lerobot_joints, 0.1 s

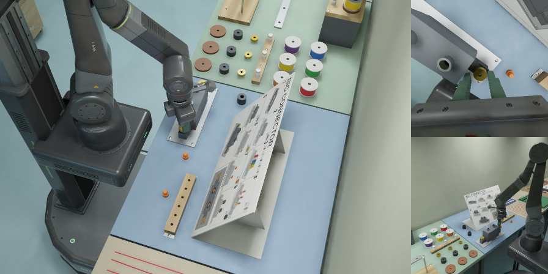R joints -25 14 127 5 38 -19, 303 57 71, 0 6 -100, 65 -76 -5, 31. Torso joints 378. Base. Camera 604 -683 1188, -17 53 -83, 95 30 0
{"j1.pos": -25.4, "j2.pos": 13.6, "j3.pos": 127.0, "j4.pos": 5.1, "j5.pos": 38.0, "j6.pos": -19.1, "grip.pos": 28, "t1.pos": 377.8, "forward.pos": 0.0, "left.pos": 0.0, "turn_left.pos": 0.0}

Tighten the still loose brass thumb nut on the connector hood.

{"j1.pos": -25.2, "j2.pos": 13.8, "j3.pos": 126.9, "j4.pos": 5.0, "j5.pos": 38.2, "j6.pos": -47.8, "grip.pos": 28, "t1.pos": 377.8, "forward.pos": 0.0, "left.pos": 0.0, "turn_left.pos": 0.0}
